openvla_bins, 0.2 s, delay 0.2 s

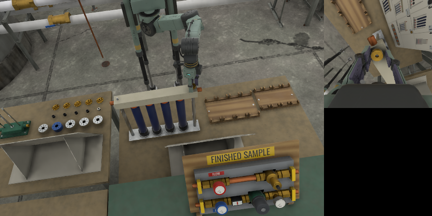R 149 -110 1256, 14 59 79, -36 78 -52, 39. Base. Camera 2007, -13 -59 -79

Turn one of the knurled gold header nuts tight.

128 128 128 117 79 62 83 128 128 128
